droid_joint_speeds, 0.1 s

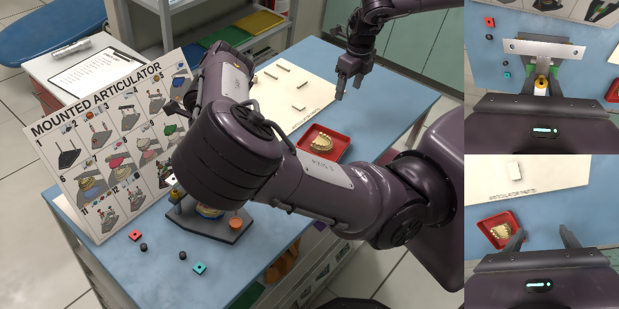R joints 124 21 -124 90 -69 31 140, 528 -121 117, 0 0 -100, 27 -96 0, 73. L joints -6 127 7 120 -69 31 157, 386 374 146, 0 0 -100, 44 -90 0, 26. Torso joints 695. Base. Camera -143 589 791, 62 -32 -72, -44 -90 1

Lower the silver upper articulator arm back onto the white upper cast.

[0.00, 0.00, 0.00, 0.00, 0.00, 0.00, 0.00, 0.34, -0.02, -0.03, -0.02, 0.02, 0.02, -0.05, 0.01, 1.00, 0.000, 0.000, 0.000, 0.00]
